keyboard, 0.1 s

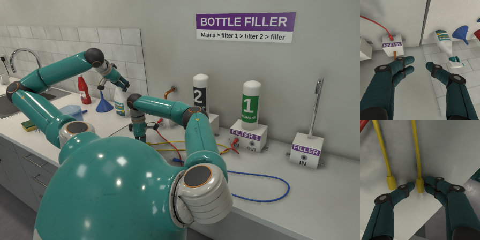R -202 611 918, 1 100 -1, 0 -1 -100, 21, tips 0 -19 145, 12 19 146, -12 19 146. L -296 358 1080, 16 72 68, -85 -25 47, 23, tips 0 21 146, 12 -19 147, -12 -20 147. Base. Camera 628, -3 46 89, 100 6 0

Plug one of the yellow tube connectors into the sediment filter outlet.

R> a1 f1 x19 L> x1
